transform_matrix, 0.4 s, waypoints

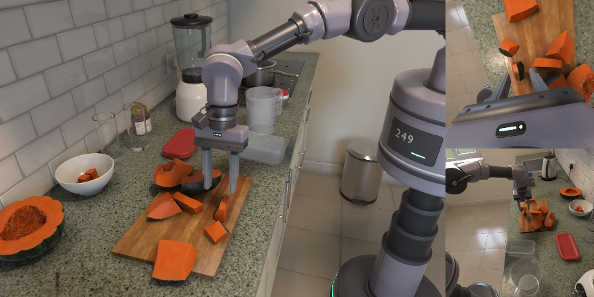R 701 -84 94, 12 12 -99, 70 -72 0, 49. Camera 961 468 547, -38 -78 -50, -89 45 -3
matrix: 0.709 0.695 0.118 0.701 0.685 -0.719 0.117 -0.084 0.166 -0.002 -0.986 0.094; gripper: 0.049

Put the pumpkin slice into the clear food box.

matrix: 0.680 0.719 0.142 0.707 0.704 -0.695 0.149 -0.082 0.205 -0.002 -0.979 0.032; gripper: 0.043
